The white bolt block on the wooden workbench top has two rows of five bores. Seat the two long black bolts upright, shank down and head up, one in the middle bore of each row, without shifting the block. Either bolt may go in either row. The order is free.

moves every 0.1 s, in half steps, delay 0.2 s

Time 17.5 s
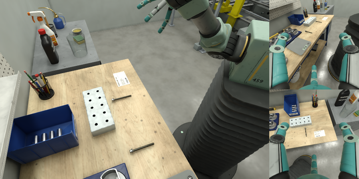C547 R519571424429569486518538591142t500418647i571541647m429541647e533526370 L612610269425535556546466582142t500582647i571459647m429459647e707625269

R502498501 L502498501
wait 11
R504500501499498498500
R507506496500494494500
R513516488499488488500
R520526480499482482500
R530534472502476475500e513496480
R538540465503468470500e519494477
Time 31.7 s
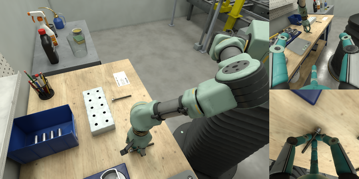C547 R505664320495600499466499594010t500484647i510507646m492506647e563563315 L612610269425535556546466582142t500582647i571459647m429459647e707625269

R499492504t500514493i488491491m513489490
R499482504i489491492
R499464504i488491492m513490491
R501450502
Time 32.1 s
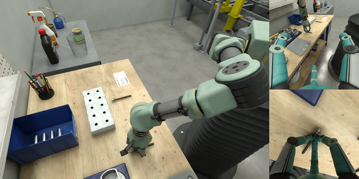C547 R505664320495600499466499594004t500486646i506505645m494505645e564562315 L612610269425535556546466582142t500582647i571459647m429459647e707625269

R501456504
hold
hold
hold
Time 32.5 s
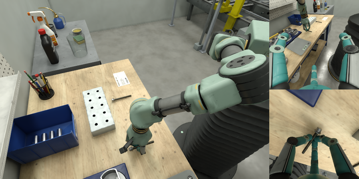C547 R505659320494600499466499594004t500486646i506505645m494505645e565559316 L612610269425535556546466582142t500582647i571459647m429459647e707625269

hold
hold
hold
hold
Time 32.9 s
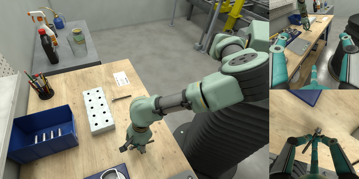C547 R505658320494600499466499594004t500486646i506505645m494505645e565558316 L612610269425535556546466582142t500582647i571459647m429459647e707625269

hold
hold
hold
hold
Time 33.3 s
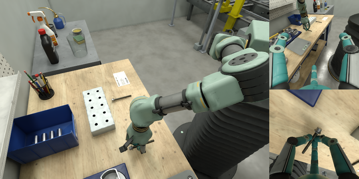C547 R505657320494600499466499594004t500486646i506505645m494505645e565558316 L612610269425535556546466582142t500582647i571459647m429459647e707625269

hold
hold
R496478507498506515500
R489460515495510530500
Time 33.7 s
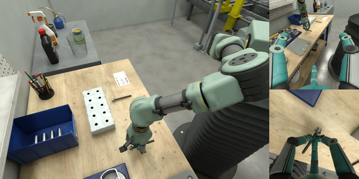C547 R505658320494600499466499594004t500486646i506505645m494505645e565558316 L612610269425535556546466582142t500582647i571459647m429459647e707625269

R475442529495512543500
R462438543496512549500
R449442557497514550500
R440448561497514550500
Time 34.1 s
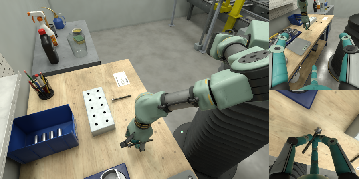C547 R502652322479598497471497596004t500486646i506505645m494505645e573554315 L612610269425535556546466582142t500582647i571459647m429459647e707625269

R433454567497514550500
R431460570497514550500
R430462572497514550500
R430466572497514550500
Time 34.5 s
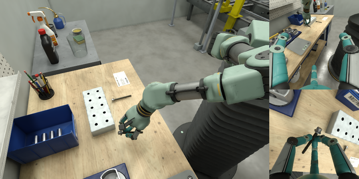C547 R493644330456590497478493597004t500486646i506505645m494505645e576555314 L612610269425535556546466582142t500582647i571459647m429459647e707625269

R429468570495514551500
R427472571495514551500
R427474571495514553500
R426476571497514552500
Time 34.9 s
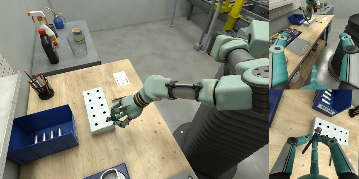C547 R481639341433574499489490599004t500486646i506505645m494505645e575565311 L612610269425535556546466582142t500582647i571459647m429459647e707625269

R426478571497514552500
R426480571495514551500
R429484568495512551500
R434488565495512551500
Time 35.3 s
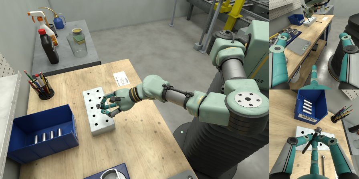C547 R468635352415553504499491600004t500486646i506505645m494505645e571584309 L612610269425535556546466582142t500582647i571459647m429459647e707625269

R440492557495514553500
R451496550495514553500
R464500536496512547500
R477502524496510540500
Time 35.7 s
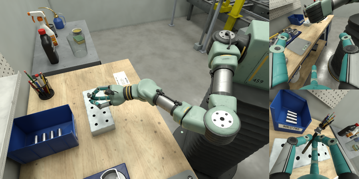C547 R456632362404528510509495599004t500486646i506505645m494505645e565607312 L612610269425535556546466582142t500582647i571459647m429459647e707625269

R487500514
R496500507500504515500
hold
hold
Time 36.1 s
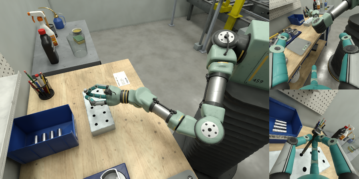C547 R451632367401505516516500599004t500486646i506505645m494505645e567628320 L612610269425535556546466582142t500582647i571459647m429459647e707625269

hold
hold
hold
hold
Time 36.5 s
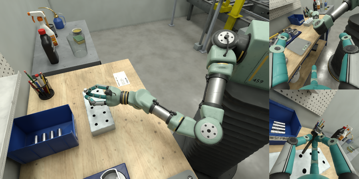C547 R451632367401503516516500599004t500486646i506505645m494505645e568630320 L612610269425535556546466582142t500582647i571459647m429459647e707625269

hold
hold
hold
hold
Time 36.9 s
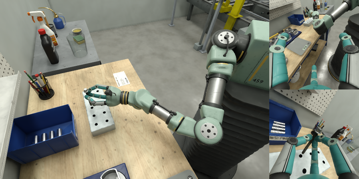C547 R451632367401503516516500599004t500486646i506505645m494505645e568630320 L612610269425535556546466582142t500582647i571459647m429459647e707625269

hold
hold
hold
hold
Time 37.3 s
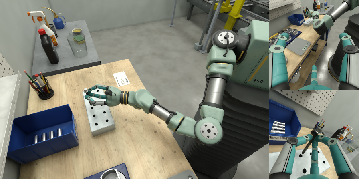C547 R451632367401503516516500599004t500486646i506505645m494505645e568630320 L612610269425535556546466582142t500582647i571459647m429459647e707625269

hold
hold
hold
hold
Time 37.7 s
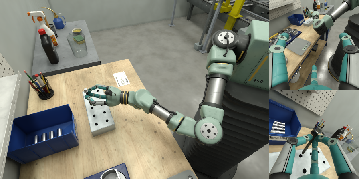C547 R451632367401503516516500599004t500486646i506505645m494505645e568630320 L612610269425535556546466582142t500582647i571459647m429459647e707625269

hold
R501500502
R501504502
R501508502499500502500
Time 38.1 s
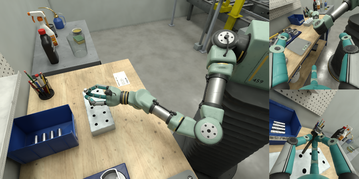C547 R451632367401503516516500599004t500486646i506505645m494505645e568630320 L612610269425535556546466582142t500582647i571459647m429459647e707625269

R501512502
R502512501
R502512501
R502512501
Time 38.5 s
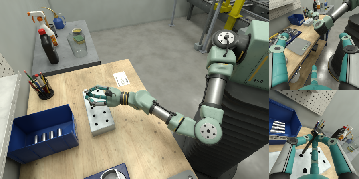C547 R451633367401502516516501599004t500486646i506505645m494505645e568631321 L612610269425535556546466582142t500582647i571459647m429459647e707625269

R501514502501500502500
R501514502
R501514502
R501512502
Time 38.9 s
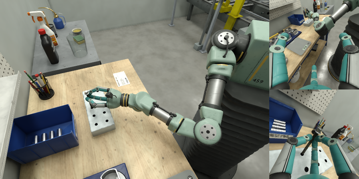C547 R451636367401502516516501599004t500486646i506505645m494505645e569634322 L612610269425535556546466582142t500582647i571459647m429459647e707625269

R501512502
R503512503
R503514503
R503512503
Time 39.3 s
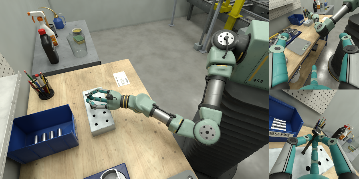C547 R451638367401501516516501599004t500486646i506505645m494505645e570637324 L612610269425535556546466582142t500582647i571459647m429459647e707625269

R501512502498500494500
R501510502497500488500
R501510502497500482500
R502508501496500476500
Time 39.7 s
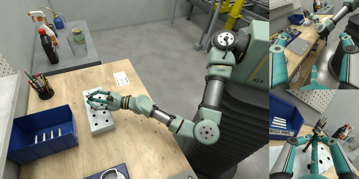C547 R451641367401502516516501599004t500486646i506505645m494505645e571639325 L612610269425535556546466582142t500582647i571459647m429459647e707625269

R502510501495500474500
R504510501494500470500
R504510501494500470500
R504510501494500469500
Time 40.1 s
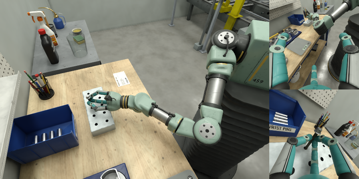C547 R451643367402515516516501599004t500486646i506505645m494505645e566626319 L612610269425535556546466582142t500582647i571459647m429459647e707625269

R502508501493500467500e456390481
R502508501494500470500e456398489
R502508501495498474500t500512494i489492493m512491492e464418495
Rt500506498i495496497m505496497e479448497
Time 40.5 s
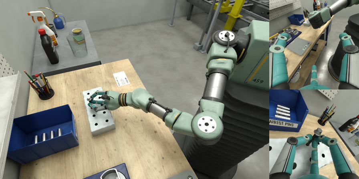C547 R451645367406530516516500599004t500486647i506505645m495505645e561614316 L612610269425535556546466582142t500582647i571459647m429459647e707625269

R502500501t500499500i500501500m500501500
R502496501499500496500t500498500i501501500m498501500
Rt500497500i502501500m497502500
Rt500497500i503502500m497502500
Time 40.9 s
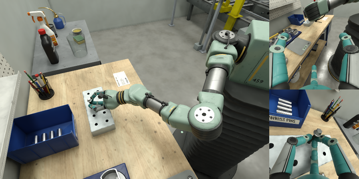C547 R452647367409540514516500599006t500484647i507506645m494505646e556604316 L612610269425535556546466582142t500582647i571459647m429459647e707625269

Rt500493499i508504500m491505500
Rt500496500i509504501m491504501
Rt500498500i508503501m492503501
hold
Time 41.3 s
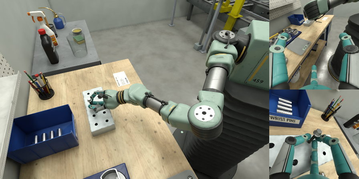C547 R452647367410541514516500599014t500480647i510508645m490507645e556603315 L612610269425535556546466582142t500582647i571459647m429459647e707625269

hold
Ri502500500m498501500
hold
Rm499500500
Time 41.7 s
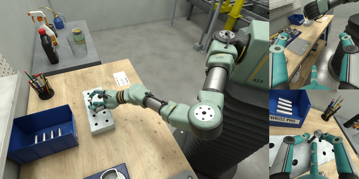C547 R452647367410541514516500599026t500478647i518511646m483510646e556603315 L612610269425535556546466582142t500582647i571459647m429459647e707625269

R502498501
hold
hold
hold
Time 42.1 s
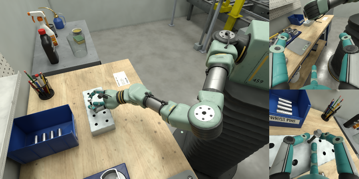C547 R452647367410541514516500599027t500478647i519511646m481511646e556603315 L612610269425535556546466582142t500582647i571459647m429459647e707625269

hold
hold
hold
hold
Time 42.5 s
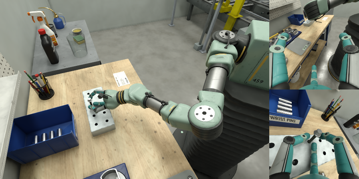C547 R452647367410541514516500599027t500478647i519511646m481511646e556603315 L612610269425535556546466582142t500582647i571459647m429459647e707625269

hold
hold
hold
hold
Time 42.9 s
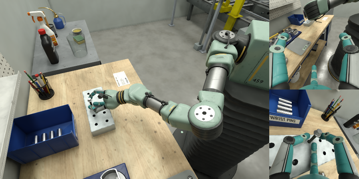C547 R452647367410541514516500599027t500478647i519511646m481511646e556603315 L612610269425535556546466582142t500582647i571459647m429459647e707625269

hold
hold
hold
hold
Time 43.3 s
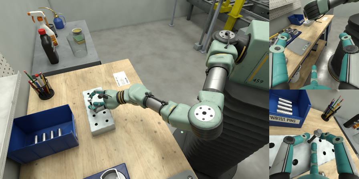C547 R452647367410541514516500599027t500478647i519511646m481511646e556603315 L612610269425535556546466582142t500582647i571459647m429459647e707625269

hold
hold
hold
hold
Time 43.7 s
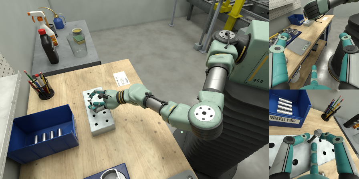C547 R452647367410541514516500599027t500478647i519511646m481511646e556603315 L612610269425535556546466582142t500582647i571459647m429459647e707625269

R515494502
R528492503499500498500
R543486505501496487500
R550482508503490472500t500497499i503502500m497502500
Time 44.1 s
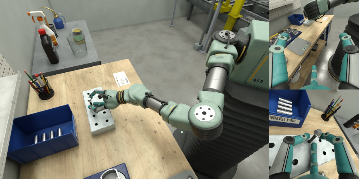C547 R452647367410541514516500599027t500478647i519511646m481511646e556603315 L612610269425535556546466582142t500582647i571459647m429459647e707625269

R555480519504484462500
R558484530503482456500
R556492541502480454500t500499500
R553498546502480454500
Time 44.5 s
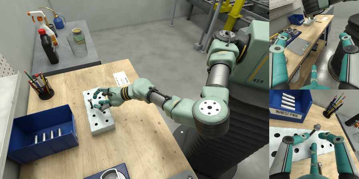C547 R460644368416553511510496599032t500476646i521512646m479512646e554588315 L612610269425535556546466582142t500582647i571459647m429459647e707625269

R549504551502480454500
R545508554502482454500
R541514555502482454500
R537518556502482454500
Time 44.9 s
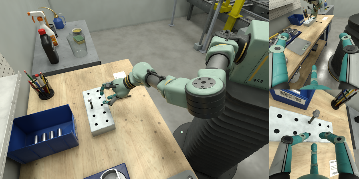C547 R468645374429570504499494600034t500475646i522513646m478513646e547577320 L612610269425535556546466582142t500582647i571459647m429459647e707625269

R533522554504482453500
R530526550504480453500
R524528543504480453500
R518530537502480454500
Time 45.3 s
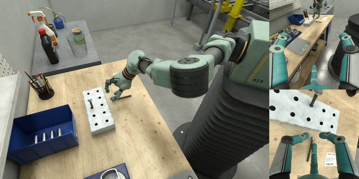C547 R475649383451587499486493599034t500475646i522513646m478513646e535568331 L612610269425535556546466582142t500582647i571459647m429459647e707625269

R513532528502482454500
R509530520503482456500
R505526513504484460500
R503520510504486466500
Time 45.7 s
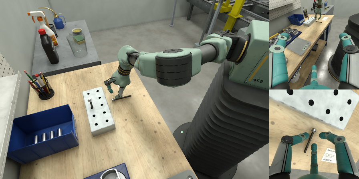C547 R478655389475597497474497596034t500475646i522513646m478513646e527568339 L611610269425535556546466582142t500582647i571459647m429459647e707625269

R502512506502490477500
hold
R502500501501498496500
hold
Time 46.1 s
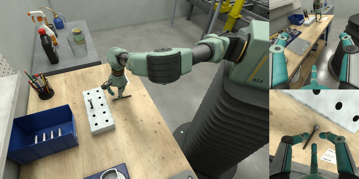C547 R479658390492600497467500594034t500475646i522513646m478513646e523571342 L611610269425535556546466582142t500582647i571459647m429459647e707625269

hold
hold
hold
hold
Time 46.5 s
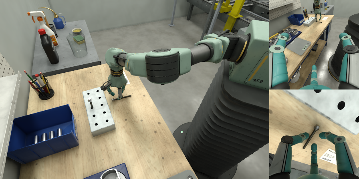C547 R479659390494600498466500594034t500475646i522513646m478513646e523571342 L611610269425535556546466582142t500582647i571459647m429459647e707625269

R502496501
hold
hold
hold
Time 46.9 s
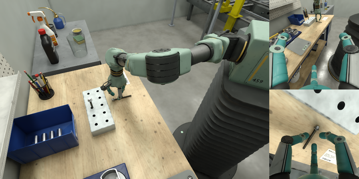C547 R479659390494600498466500594034t500475646i522513646m478513646e523571342 L611610269425535556546466582142t500582647i571459647m429459647e707625269

hold
hold
hold
hold
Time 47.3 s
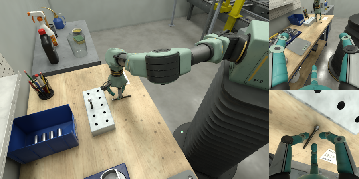C547 R479659390494600498466500594034t500475646i522513646m478513646e523571342 L611610269425535556546466582142t500582647i571459647m429459647e707625269

hold
hold
hold
hold
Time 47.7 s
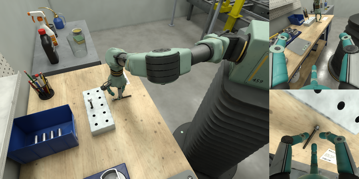C547 R479659390494600498466500594034t500475646i522513646m478513646e523571342 L611610269425535556546466582142t500582647i571459647m429459647e707625269

hold
hold
hold
hold
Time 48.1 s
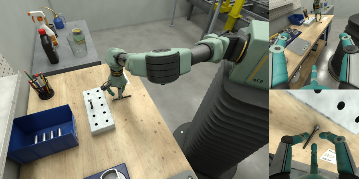C547 R479659390494600498466500594034t500475646i522513646m478513646e523571342 L611610269425535556546466582142t500582647i571459647m429459647e707625269

hold
hold
hold
hold
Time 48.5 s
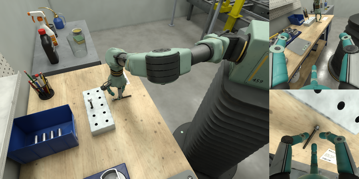C547 R479659390494600498466500594034t500475646i522513646m478513646e523571342 L611610269425535556546466582142t500582647i571459647m429459647e707625269

hold
hold
hold
hold
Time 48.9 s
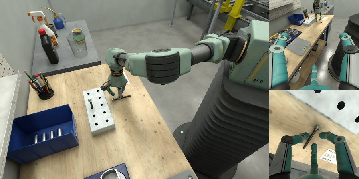C547 R479659390494600498466500594034t500475646i522513646m478513646e523571342 L611610269425535556546466582142t500582647i571459647m429459647e707625269

hold
hold
hold
hold
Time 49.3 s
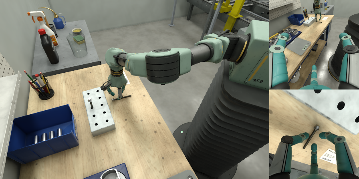C547 R479659390494600498466500594034t500475646i522513646m478513646e523571342 L611610269425535556546466582142t500582647i571459647m429459647e707625269

hold
hold
hold
hold
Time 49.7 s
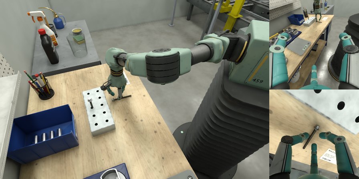C547 R479659390494600498466500594034t500475646i522513646m478513646e523571342 L611610269425535556546466582142t500582647i571459647m429459647e707625269

hold
hold
hold
hold
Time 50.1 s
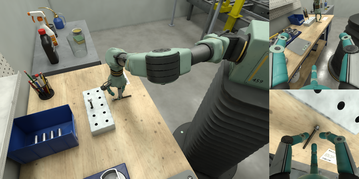C547 R479659390494600498466500594034t500475646i522513646m478513646e523571342 L611610269425535556546466582142t500582647i571459647m429459647e707625269

hold
R502514501
R502528501
R502536501
